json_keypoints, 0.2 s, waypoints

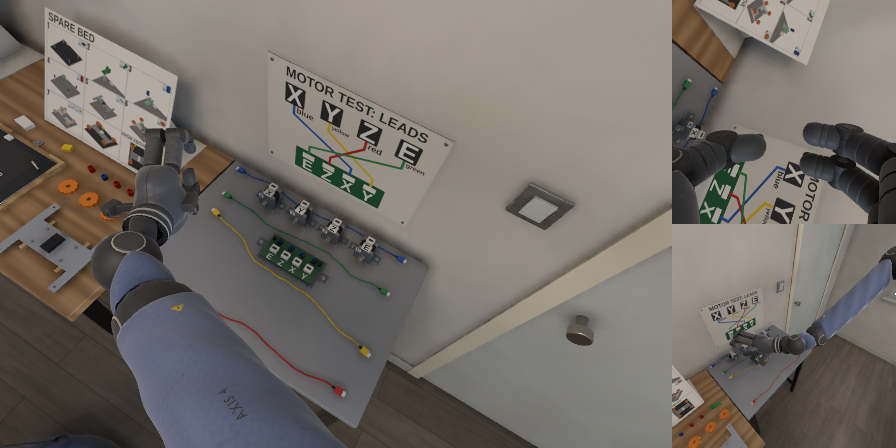R 811 -151 320, 85 42 -33, 23 27 94, 31, tips 0 -27 159, 15 26 160, -15 26 160. Base. Camera 493 -522 838, 54 12 -83, 43 -89 15
{"arm": {"points": [709.6, -200.9, 359.3, 805.5, -157.6, 296.4, 817.1, -144.0, 343.7], "thumb": [0.0, -27.4, 158.8], "index": [15.2, 25.6, 159.8], "middle": [-15.2, 25.6, 159.8]}, "base": [0.0, 0.0, 0.000]}

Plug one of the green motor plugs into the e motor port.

{"arm": {"points": [720.2, -176.1, 327.6, 821.8, -141.9, 268.0, 838.8, -147.0, 315.8], "thumb": [0.0, -27.6, 158.5], "index": [15.2, 26.3, 160.0], "middle": [-15.2, 26.3, 160.0]}}
